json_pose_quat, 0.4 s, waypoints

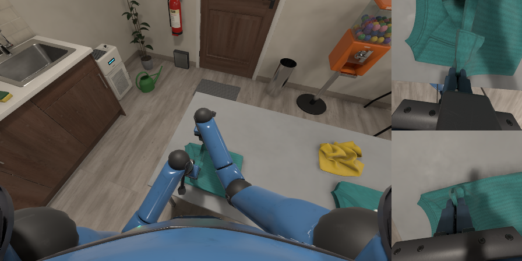R 533 -53 899, 9 -10 -99, -33 -94 7, 8. L 342 16 898, 8 -18 -98, -33 -93 15, 8. Base. Head 0 56. Camera 101 0 1631, 56 0 -83, 0 -100 0
{"right": {"position": [0.533, -0.053, 0.899], "rotation": [0.043, 0.984, -0.165, 0.051], "gripper": 0.008}, "left": {"position": [0.342, 0.016, 0.898], "rotation": [0.085, 0.981, -0.162, 0.057], "gripper": 0.008}, "base": [0.000, 0.000, 0.000], "head": [0.000, 0.977]}

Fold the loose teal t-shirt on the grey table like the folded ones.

{"right": {"position": [0.540, -0.034, 0.879], "rotation": [0.073, 0.983, -0.166, 0.029], "gripper": 0.007}, "left": {"position": [0.349, 0.034, 0.879], "rotation": [0.136, 0.977, -0.161, 0.031], "gripper": 0.004}, "head": [-0.015, 0.988]}
